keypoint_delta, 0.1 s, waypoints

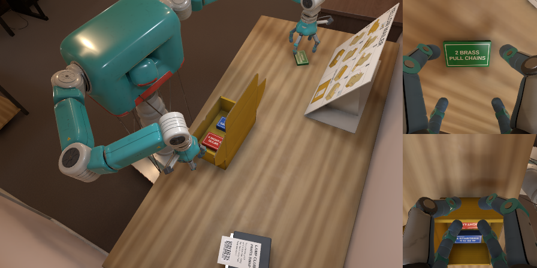R -124 803 432, 8 99 13, -22 -11 97, 34, tips 0 -24 123, 23 0 123, 0 23 123, -24 0 123. L 341 854 980, 0 100 0, 73 0 -69, 96, tips 0 55 123, 54 0 123, 0 -55 123, -55 0 123. Base. Camera 939, -10 83 54, 99 12 0

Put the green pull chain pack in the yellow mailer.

R500500500499501501499500501t500500500i500500500m500500500r500500500 L504508503506500500497499503t500500500i500500500m500500500r500500500 B499500500
